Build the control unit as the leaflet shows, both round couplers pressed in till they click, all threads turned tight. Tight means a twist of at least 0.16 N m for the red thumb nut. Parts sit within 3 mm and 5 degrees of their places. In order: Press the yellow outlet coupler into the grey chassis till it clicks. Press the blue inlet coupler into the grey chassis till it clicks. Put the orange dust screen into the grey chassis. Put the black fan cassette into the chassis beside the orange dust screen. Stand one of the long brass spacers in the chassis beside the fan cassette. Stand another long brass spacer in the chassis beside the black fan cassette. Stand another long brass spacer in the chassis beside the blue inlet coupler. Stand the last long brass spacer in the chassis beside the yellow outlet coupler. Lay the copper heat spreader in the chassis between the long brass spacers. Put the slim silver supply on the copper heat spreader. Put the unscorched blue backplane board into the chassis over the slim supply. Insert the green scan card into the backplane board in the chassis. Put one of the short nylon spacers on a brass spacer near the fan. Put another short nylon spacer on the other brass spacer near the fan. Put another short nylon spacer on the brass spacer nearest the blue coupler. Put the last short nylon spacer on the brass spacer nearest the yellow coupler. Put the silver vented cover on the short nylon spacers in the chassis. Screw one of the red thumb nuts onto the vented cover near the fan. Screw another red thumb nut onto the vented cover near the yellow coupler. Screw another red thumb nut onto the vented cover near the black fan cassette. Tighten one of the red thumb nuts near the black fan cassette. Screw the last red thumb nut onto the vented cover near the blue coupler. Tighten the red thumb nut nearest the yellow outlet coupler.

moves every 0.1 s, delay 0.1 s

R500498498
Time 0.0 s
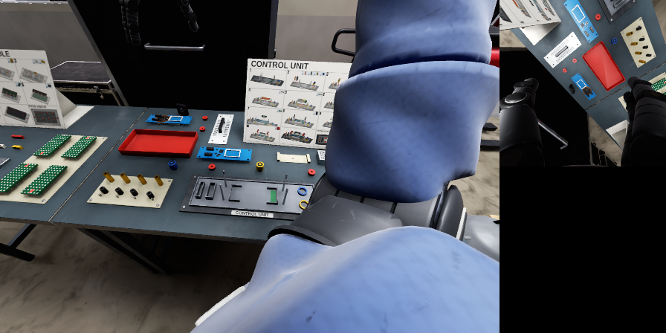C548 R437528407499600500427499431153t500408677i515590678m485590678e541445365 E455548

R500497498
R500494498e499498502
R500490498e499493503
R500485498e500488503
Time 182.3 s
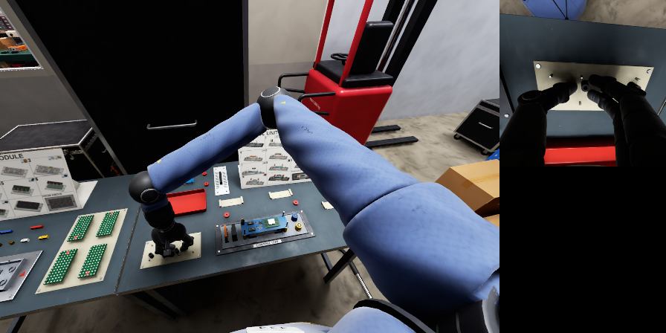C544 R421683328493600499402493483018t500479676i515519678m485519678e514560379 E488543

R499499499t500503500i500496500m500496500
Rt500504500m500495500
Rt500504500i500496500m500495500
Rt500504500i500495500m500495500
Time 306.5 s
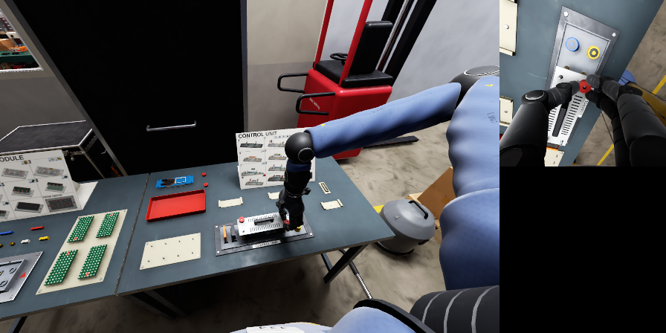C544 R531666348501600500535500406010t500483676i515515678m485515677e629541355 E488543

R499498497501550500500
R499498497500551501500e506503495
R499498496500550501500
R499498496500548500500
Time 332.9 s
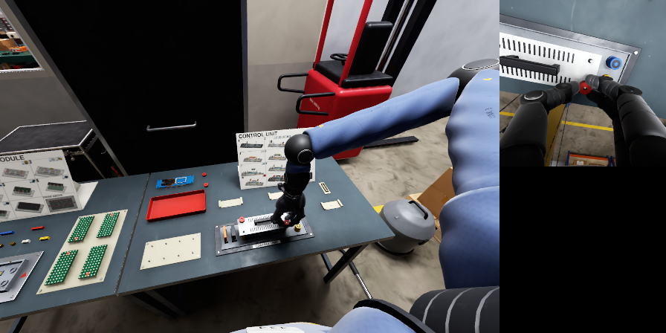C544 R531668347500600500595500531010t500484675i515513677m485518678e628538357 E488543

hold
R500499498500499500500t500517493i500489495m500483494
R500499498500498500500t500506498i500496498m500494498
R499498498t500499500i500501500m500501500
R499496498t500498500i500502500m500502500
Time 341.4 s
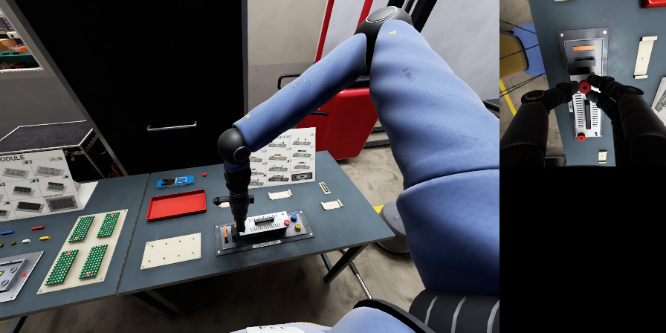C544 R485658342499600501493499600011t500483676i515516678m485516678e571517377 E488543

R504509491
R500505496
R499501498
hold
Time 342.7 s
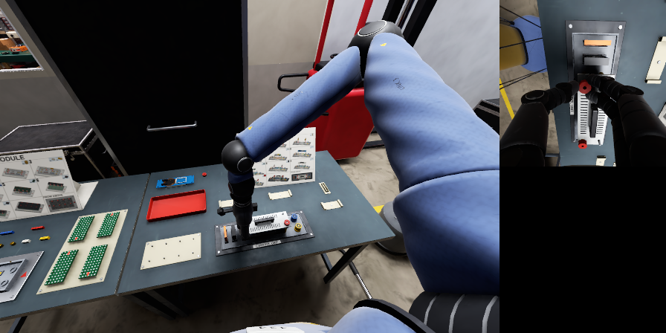C544 R488666339500600500488500599011t500483676i515516678m485516678e571523378 E488543

hold
hold
R499499499500502500500t500509497m500490496
R499499499500517500500t500513495i500492497m500488495
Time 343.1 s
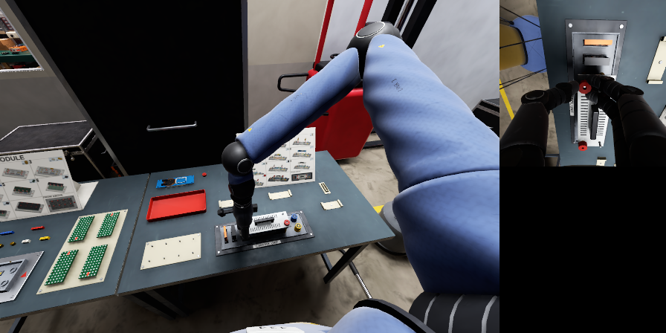C544 R488667339500600500488500599011t500483676i515516678m485516678e570523378 E488543

R499500498500534500500i500491497m500487495
R499500498500545500500e504506500
R498499499500548500500
R498499499500550500500
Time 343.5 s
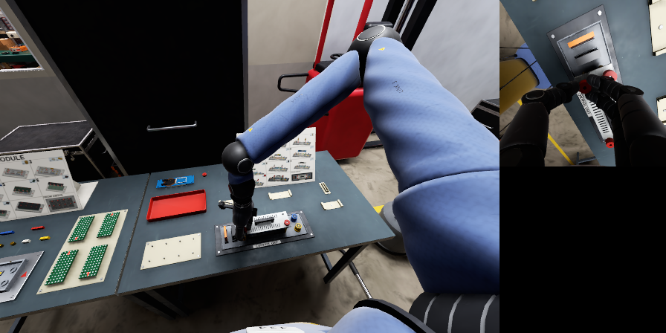C544 R487667339499600500537500593010t500484676i515516678m485516678e572525378 E488543

R499499499500549500500e506507500
R499500499500549499500
R499500499500549499500
R499499499500549500500e507507500
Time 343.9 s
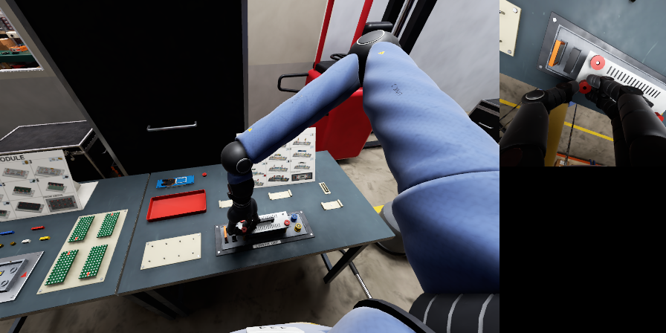C544 R487667339500600500589500545010t500483676i515516678m485515678e572527379 E488543

R500499499501549500500
R500499499500549500500
R500500499500549500500e508507500
R501500499500549500500
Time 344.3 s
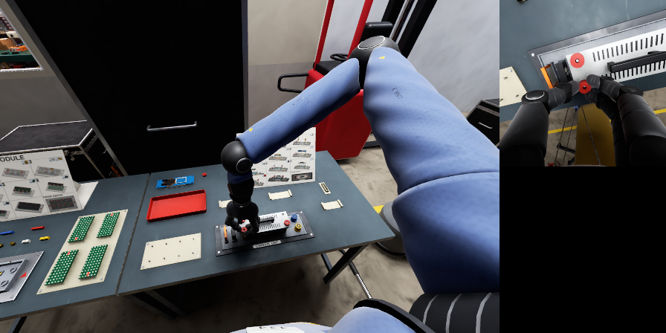C544 R487667340499600500597501477010t500483677i515516678m485515677e574530379 E488543

R501499499500550500500
R501500499500549500500e505506499
R501500498500549499500
R500499498500549499500
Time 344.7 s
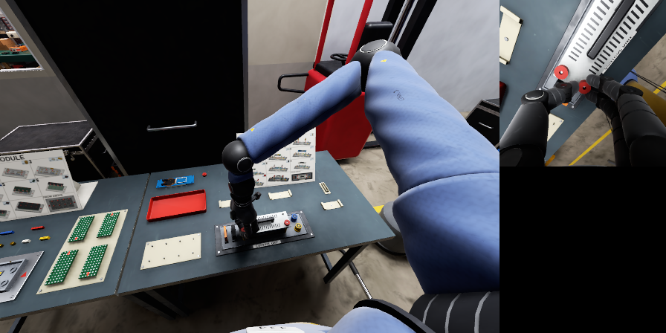C544 R487666340499600500557501418010t500483677i515515678m485515677e576532379 E488543

R501500498500549500500e509507500
R501500498500549500500
R501500498500549500500
R501500498500549500500e506508499
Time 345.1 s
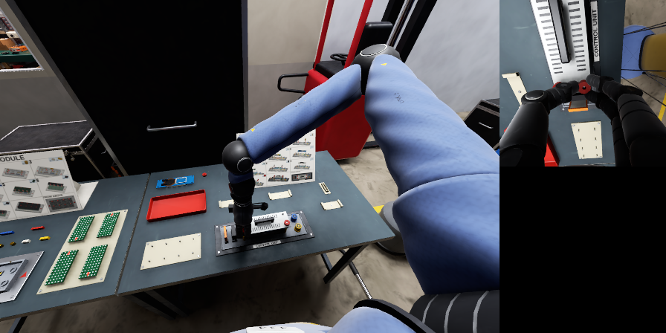C544 R488667340500600500490500401010t500483677i515515677m485515677e577534379 E488543

R501500497500549500500
R500499497500549500500e507506500
R500500497500549500500i500494498
R500500497500549500500e507506500
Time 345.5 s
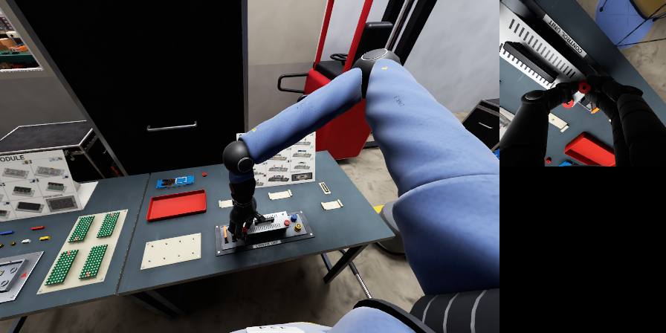C544 R488667340500600500427500431010t500483677i515515678m485515677e578537379 E488543

R500500497500550500500
R500500497500549500500e505506499
R500500497500548500500
R499500496500549500500e506506500
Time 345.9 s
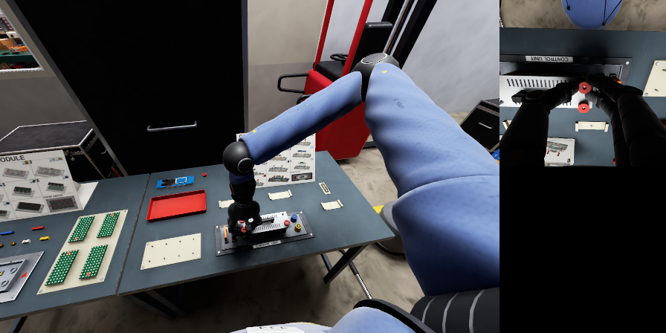C544 R489667340500600500400500496010t500483677i515515678m485515677e579539379 E488543

R499500497500549500500e506505500
R499500497500548500500
R499499497500547500500
R499500497500540500500e503505499
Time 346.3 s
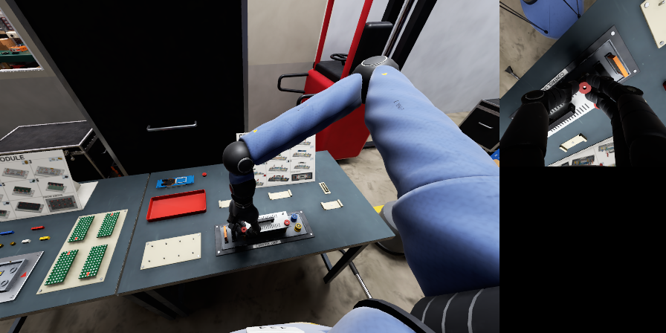C544 R488667339500600500422500562010t500483677i515516678m485515678e580541379 E488543

R499500498500523500500
hold
hold
Rt500512496m500488496
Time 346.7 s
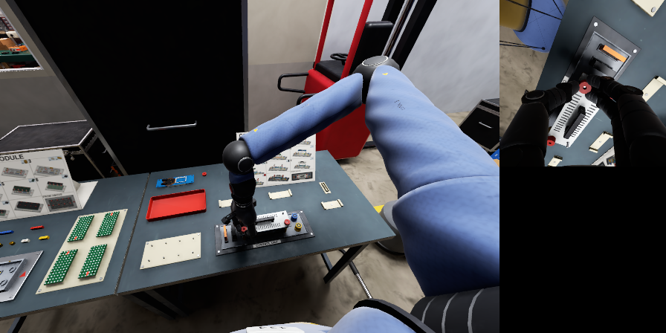C544 R488666339499600500443500582010t500483676i515516678m485515678e580541379 E488543

R498500498t500505498i500497499m500495498
R498499498500498500500t500499500i500501500m500501500
R498498498500487500500t500498500i500502500m500502500
R498496498500472500500t500497500i500503500m500502500
R498494499500460500500t500496500i500504500m500503500e502493499
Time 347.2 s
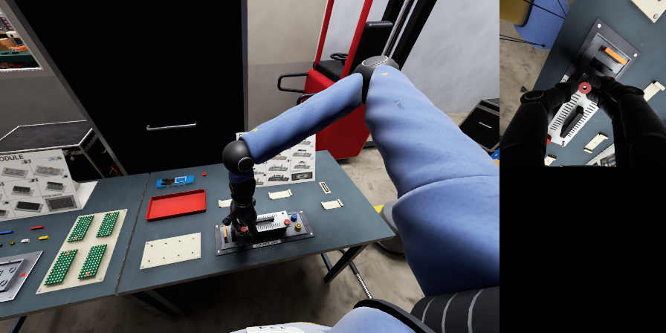C544 R488665339499600500428500570015t500481677i515518678m485518678e580540379 E488543

R498493499500453500500t500494500i500505500m500506500e502490499
R499494499500450499500m500506500e502491500
R500497499500451499500m500503500e501496499
R499498500500451500500
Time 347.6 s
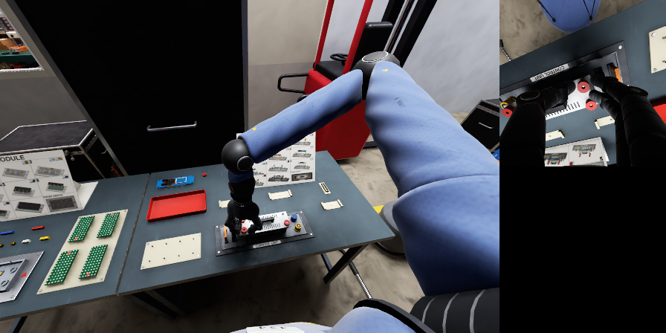C544 R488665339500600500401500517026t500475677i515523678m485524678e579538379 E488543

R499499500500451500500e502497499
R499498500500452500500
R499499499500452500500e500496499
R499499499500452500500
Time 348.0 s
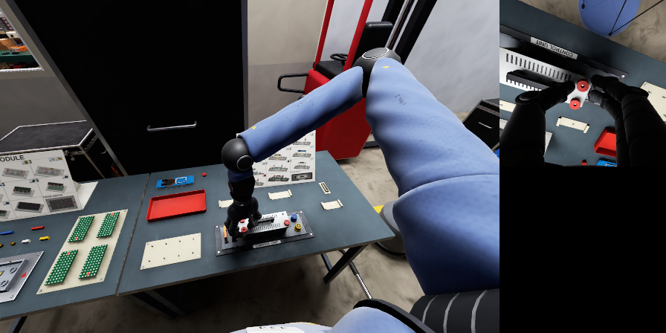C544 R488665339500600500414500448026t500475677i515523678m485524678e578536379 E488543

R498498500500451500500e501496499
R499499500500450500500
R499499499500450500500e500495499
R499499498500449500500
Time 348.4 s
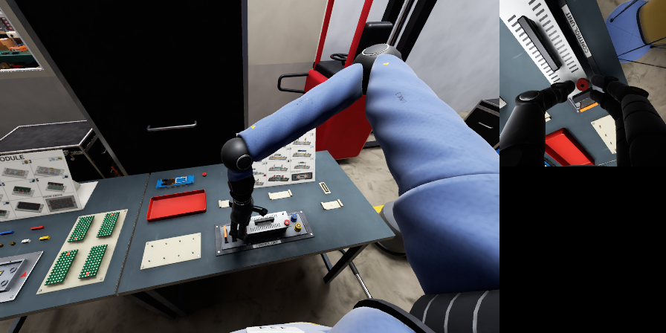C544 R488664340500600500478500402026t500475677i515523678m485524678e577533379 E488543

R498499498500450500500e501495500
R498499499500450500500
R498498499501450500500e499495499
R498499498500450500500
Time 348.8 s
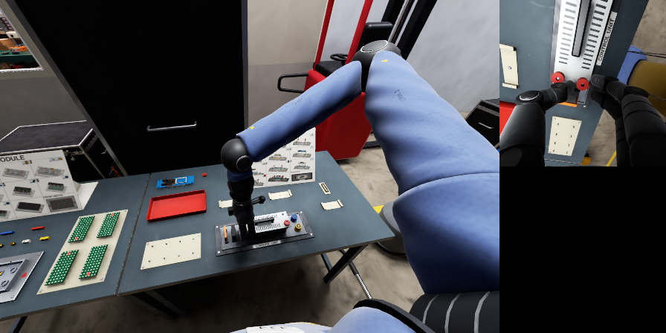C544 R487665340500600500541500409026t500475677i515523678m485524678e576532379 E488543

R499499498500450500500e501495499
R499499498500450500500
R499499498500449500500
R499499498500450500500e501496499
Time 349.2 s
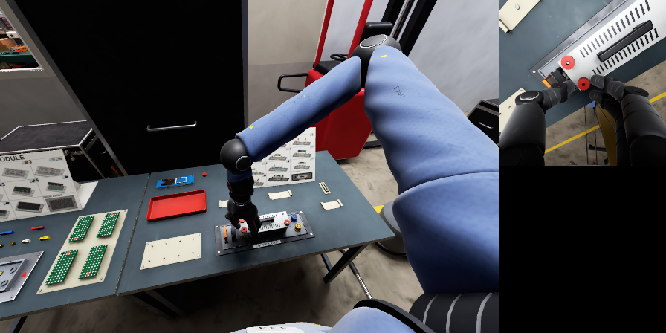C544 R487664339500600500595500468026t500475677i515523678m485524678e574529379 E488543

R499498498500450500500
R499498498500450500500
R500499498500450500500e503496499
R500500498500450500500
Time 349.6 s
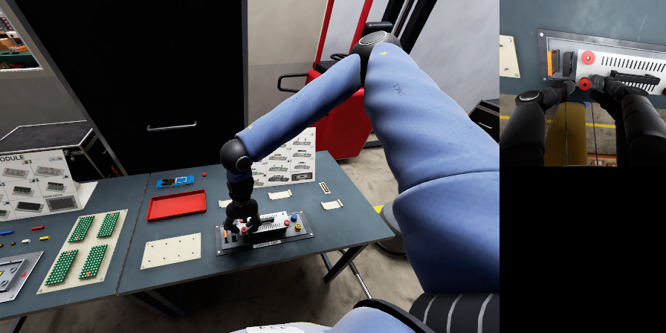C544 R487664339500600500595500531026t500475677i515523678m485524678e573528378 E488543

R499501498500451500500e500497499
R499503498500452500500t500503500i500498500m500497500
R500503498500451500500t500506500i500495500m500495500e502499500
R500503498500451500500m500495500
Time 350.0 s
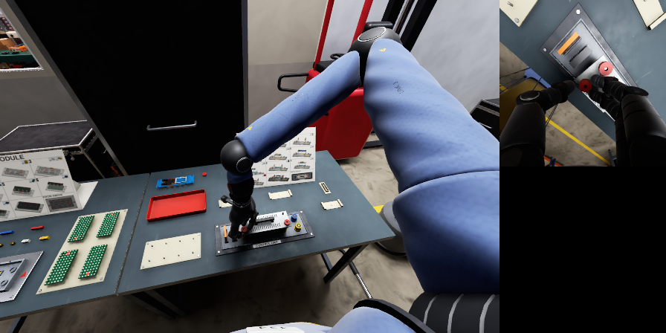C544 R487665339500600500551500586024t500476677i515522678m485522678e572526378 E488543

R500502498500451500500t500506500i500495500m500495500e499498499
R500501498500453500500t500506500i500501500m500499500
R500499499500471500500t500506500
R499499499500505500500t500501500i500498500m500499500
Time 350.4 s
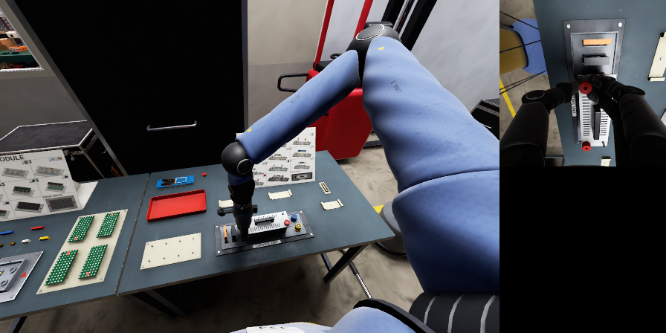C544 R488666338500600500484500599014t500484677i515520678m485519678e571525378 E488543

R498499499500534500500t500505497i500494498m500494498e504504500
R497499499500547500500t500510495i500490497m500490497
R498499499500550500500t500514493i500489496m500487495
R498499499500551500500i500490497e505507500
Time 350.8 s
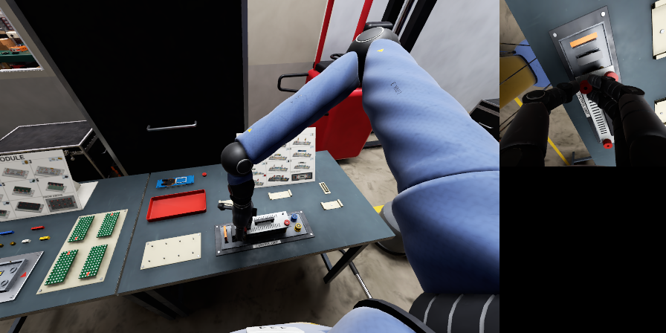C544 R487667338500600500533500594011t500485676i515517678m485518678e571526378 E488543

R498499499500551500500t500513495
R499498499500550500500m500489496
R499499499500550500500e506506500
R500499499500550500500
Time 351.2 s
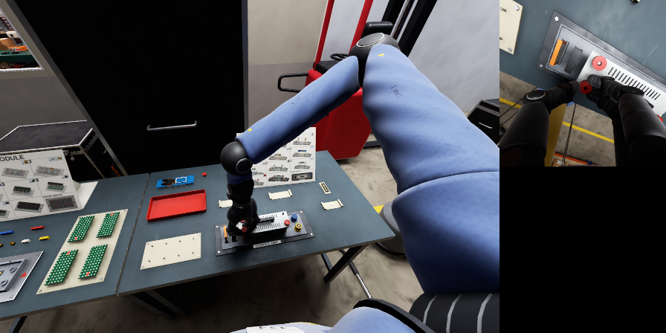C544 R487667339499600500588500548010t500485676i515517678m485517678e573529379 E488543

R500498499500550500500
R500499499500551500500e508507500
R500499498500551500500
R500499498500551499500
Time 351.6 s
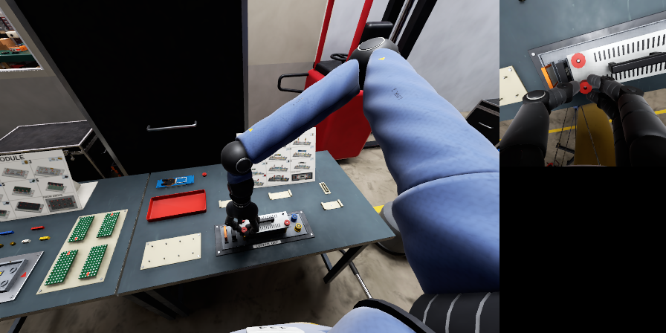C544 R487667340499600500597501477010t500484677i515516678m485517678e574531379 E488543

R501499498500550499500e506507500
R501499497500550500500
R501499497500551500500e507507499
R501499497500551500500
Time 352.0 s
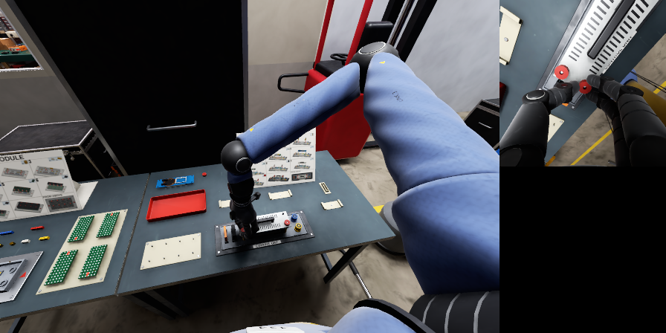C544 R487667340500600500549501413010t500483677i515516678m485516677e576534378 E488543

R500499497500551500500e507505500
R500499496500550500500
R500499496500550500500
R500499496499550500500t500515493i500493497m500492497e508507499
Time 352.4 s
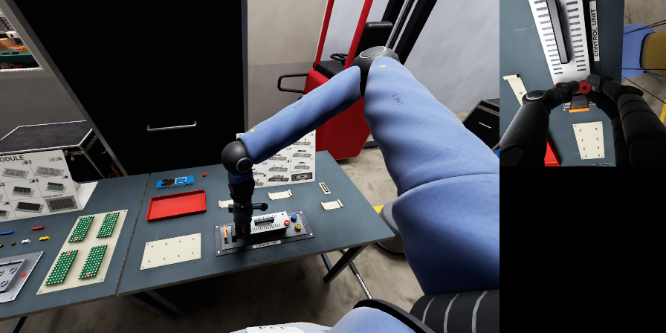C544 R488667340500600501487501401010t500483677i515515678m485516677e577535379 E488543

R500499496499549500500e507505499
R499499496500549500500e507506500
R499499496500549500500e505508499
R499499496500549500500e505508499
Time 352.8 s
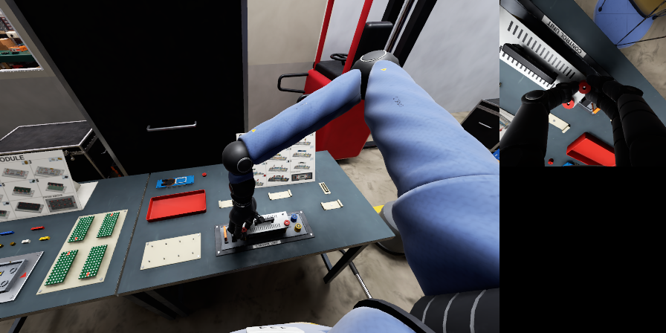C544 R488667340500600500425500434010t500483677i515515677m485515677e578538379 E488543

R499499496500548500500e508506500
R498499496500549500500e506506500
R498499496500548500500e507506500
R498499496500548501500e505507498
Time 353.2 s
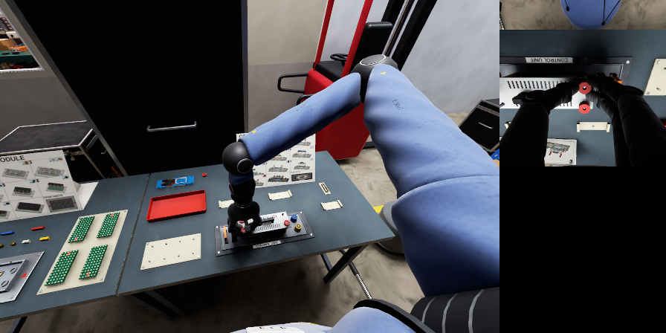C544 R488667339500600500400500498010t500483676i515515677m485516677e579540379 E488543

R498499496500548501500e507505499
R497498496500548500500
R497499497500547500500
R497499497500540500500
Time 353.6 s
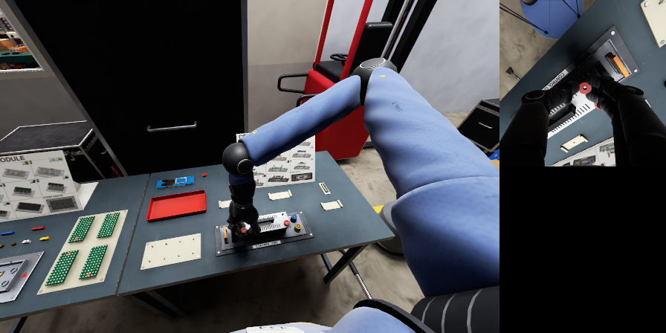C544 R488668339500600500422500563010t500484676i515516677m485517678e579542379 E488543

R497498497500523500500
R498499498500508500500
hold
hold
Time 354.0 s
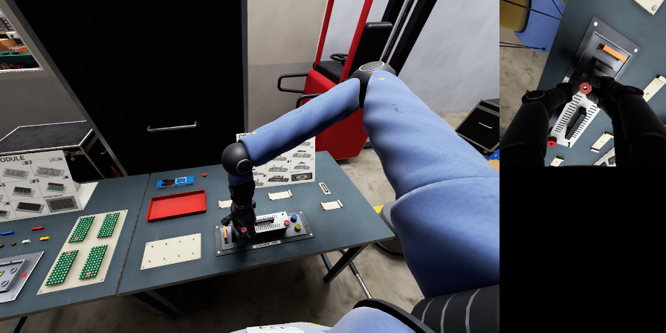C544 R488668339500600500444500583010t500484676i515516677m485517678e579544379 E488543

Rt500509497i500495499m500493498
R497498499t500502500i500499500m500498500
R497498499500494500500t500499500i500501500m500501500
R497496499500479500500t500498500i500502500m500502500e501495499
R497494499500465500500t500497499i500504500m500504500e501491499
R498493499500456500500t500495499i500506500m500505500e505491499
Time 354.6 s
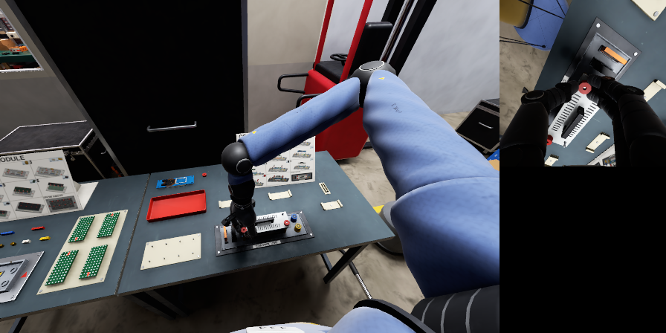C544 R488667339500600500434500575014t500481677i515517678m485519678e579543379 E488543

R499493499500452500500t500495499m500506499e506492499
R500495500500450500500t500495500m500503500e506493499
R500498500500451500500t500498500m500501500e504494499
R500499500500452500500
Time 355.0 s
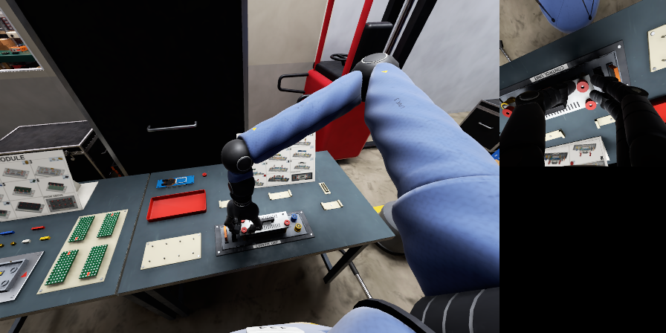C544 R488665339500600500402500518026t500475676i515523678m485524678e579539379 E488543

R499499499500451500500m500499500
R499499499500452500500
R499499499500452499500e501496500
R498499499500452499500
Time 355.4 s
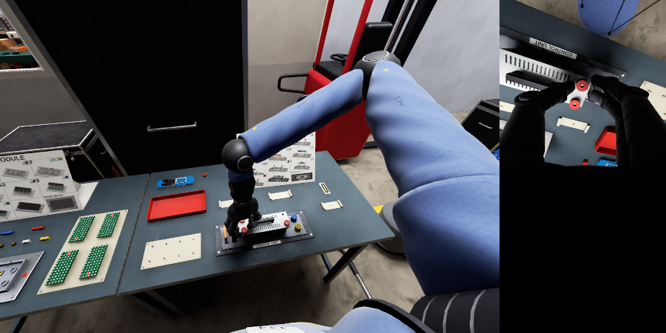C544 R488665339499600500414499449026t500475676i515523678m485524678e579538379 E488543

R498499499500451500500e499494499
R498499500500451500500
R499498500501451500500
R499499499500450500500e501496499
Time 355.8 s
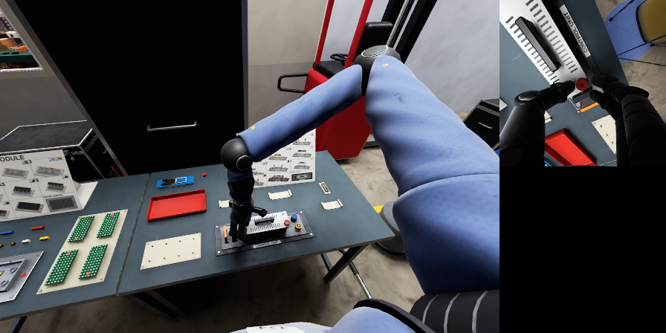C544 R487665340500600500476500403026t500475676i515523678m485524678e577535379 E488543

R499499498500449500500
R498499498500449500500
R498498498500450500500e502495500
R498499499500450500500
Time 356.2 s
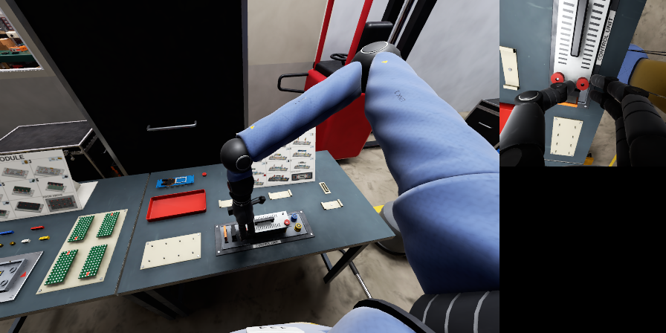C544 R487664339500600500539500408026t500475676i515523678m485523678e576533379 E488543

R498499499500450500500e499494499
R499499498500449500500
R499498498500449500500
R499499497500450500500e503496500
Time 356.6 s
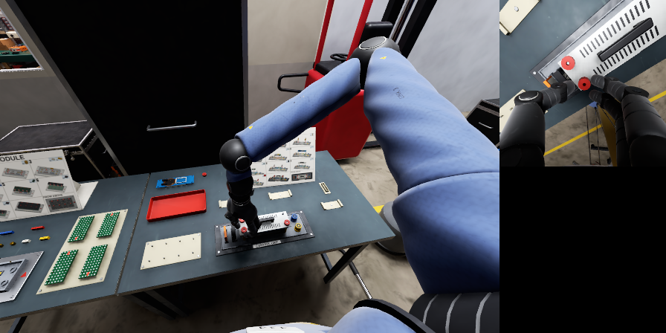C544 R487664339500600500591500458026t500475676i515523678m485523678e574530379 E488543

R499499498500450500500
R499499498500450500500e501495499
R500499498500450500500
R500500498500450500500
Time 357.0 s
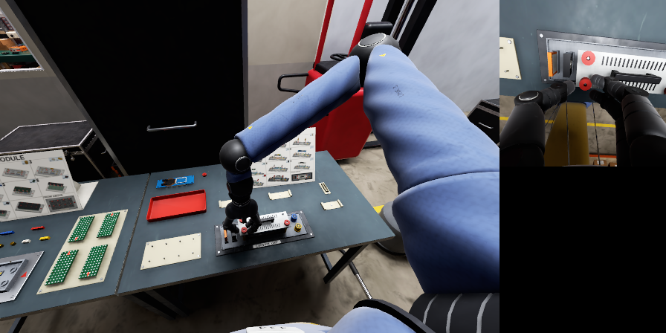C544 R487665339500600500596500529026t500475676i515523678m485523678e573528379 E488543

R500501498500451500500e500498499
R500503498500452500500t500504500i500495500m500495500
R499503498500452500500e500498500
R500504498500452500500t500504500i500495500m500495500
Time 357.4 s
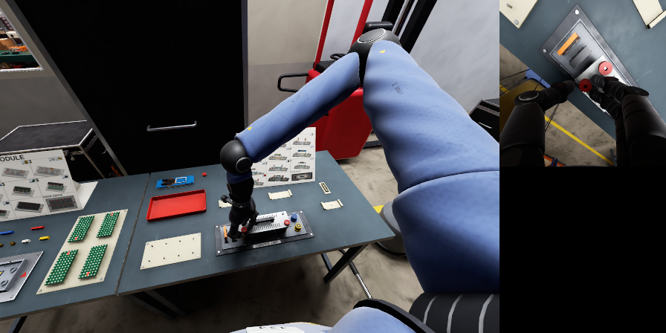C544 R487665339500600500553500585024t500476676i515522678m485523678e572527378 E488543

R500502498500453500500t500504500i500495500m500501500
R500500498500455500500t500504500i500495500m500501500e502497499
R499499498500480500500t500504500i500500499
R498499498500516500500t500504501i500501500
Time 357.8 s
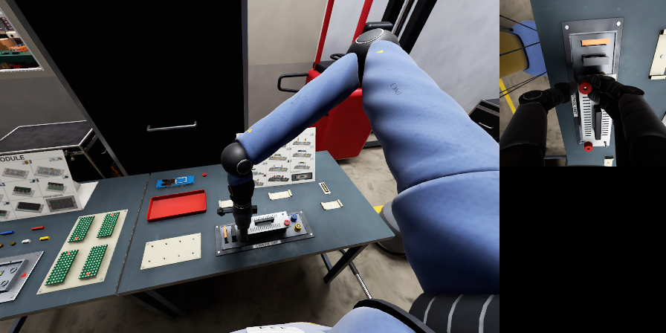C544 R487667338500600500488500599016t500481676i515517678m485521678e571526378 E488543

R498499499500540500500t500504501
R499499499500549500500t500500499i500499500m500498500e506506500
R498499499500551500500t500505497i500495498m500494498
R498499500500551500500t500510495i500491497m500490497
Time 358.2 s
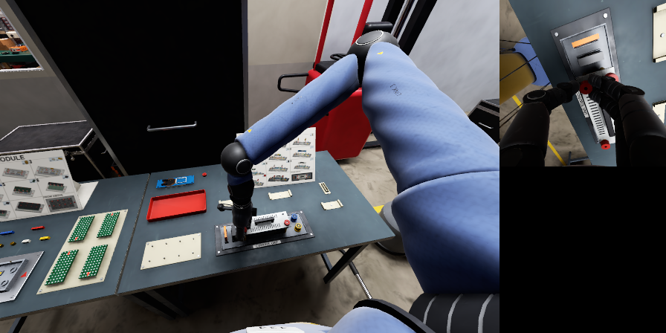C544 R487667338500600500529500596014t500484677i515518678m485522678e572527379 E488543

R498499500500551500500t500513494i500490496m500489496e506507500
R499499499500550500500
R499499499500550500500t500512495i500490497
R500498499500550500500e505505499
